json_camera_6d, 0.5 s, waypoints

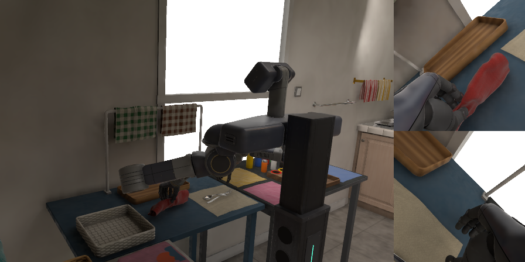R 150 278 1796, -5 97 23, -73 -19 65, 48, tips 15 16 124, 21 78 126, 4 78 125, -13 78 121, -27 80 109. L -121 327 1487, -9 95 30, 54 30 -79, 0, tips 19 -44 122, 23 -60 126, 4 -56 125, -13 -55 121, -28 -53 109. Base. Camera 706, 4 -98 -22
{"right": {"position": [0.150, 0.278, 1.796], "rotation": [-0.681, 0.134, -0.720, -0.731, -0.194, 0.655], "gripper": 0.048, "thumb": [0.015, 0.016, 0.124], "index": [0.021, 0.078, 0.126], "middle": [0.004, 0.078, 0.125], "ring": [-0.013, 0.078, 0.121], "little": [-0.027, 0.080, 0.109]}, "left": {"position": [-0.121, 0.327, 1.487], "rotation": [0.837, -0.092, 0.539, 0.540, 0.295, -0.788], "gripper": 0.000, "thumb": [0.019, -0.044, 0.122], "index": [0.023, -0.060, 0.126], "middle": [0.004, -0.056, 0.125], "ring": [-0.013, -0.055, 0.121], "little": [-0.028, -0.053, 0.109]}, "base": [0.000, 0.000, 0.000]}

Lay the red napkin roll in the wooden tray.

{"right": {"position": [0.151, 0.278, 1.796], "rotation": [-0.681, 0.134, -0.720, -0.731, -0.194, 0.655], "gripper": 0.048, "thumb": [0.015, 0.016, 0.124], "index": [0.021, 0.078, 0.126], "middle": [0.004, 0.078, 0.125], "ring": [-0.013, 0.079, 0.121], "little": [-0.027, 0.080, 0.109]}, "left": {"position": [-0.121, 0.317, 1.489], "rotation": [0.858, -0.083, 0.507, 0.506, 0.303, -0.807], "gripper": 0.000, "thumb": [0.018, -0.064, 0.113], "index": [0.020, -0.042, 0.119], "middle": [0.005, -0.050, 0.122], "ring": [-0.012, -0.054, 0.120], "little": [-0.028, -0.054, 0.109]}, "base": [0.000, 0.000, 0.000]}
